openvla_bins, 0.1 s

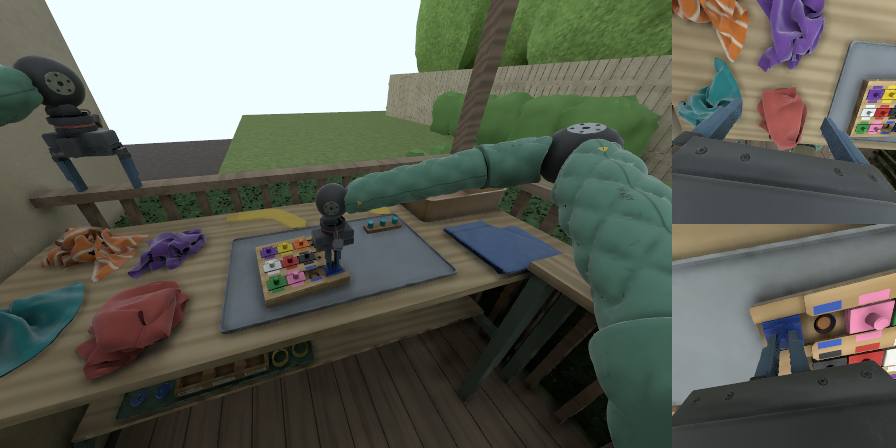R -9 118 677, -1 85 53, -92 20 -33, 14. L -552 -96 545, 0 85 53, 99 -8 14, 110. Camera 1315, 0 -85 -53

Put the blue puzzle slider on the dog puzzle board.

118 129 124 128 128 127 63 128 128 128 128 128 128 255
